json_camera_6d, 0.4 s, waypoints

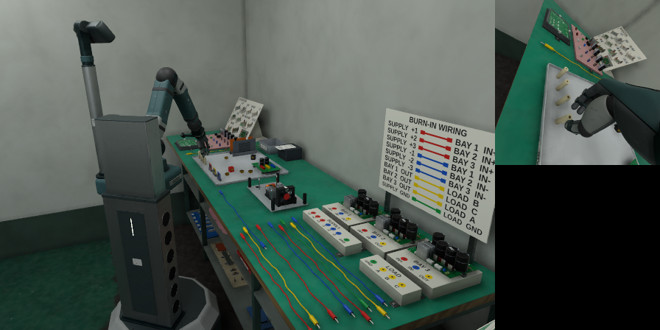R -256 -65 2194, 11 95 30, 24 -32 92, 24, tips 15 27 124, 21 66 125, 4 66 125. Base. Camera 1527, -3 -94 -33
{"arm": {"position": [-0.256, -0.065, 2.194], "rotation": [-0.965, 0.029, 0.262, 0.240, -0.321, 0.916], "gripper": 0.024, "thumb": [0.015, 0.027, 0.124], "index": [0.021, 0.066, 0.125], "middle": [0.004, 0.066, 0.125]}, "base": [0.000, 0.000, 0.000]}

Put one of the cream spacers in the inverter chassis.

{"arm": {"position": [-0.255, -0.047, 2.201], "rotation": [-0.967, 0.049, 0.251, 0.222, -0.325, 0.919], "gripper": 0.024, "thumb": [0.015, 0.028, 0.125], "index": [0.021, 0.066, 0.126], "middle": [0.004, 0.067, 0.125]}, "base": [0.000, 0.000, -0.001]}
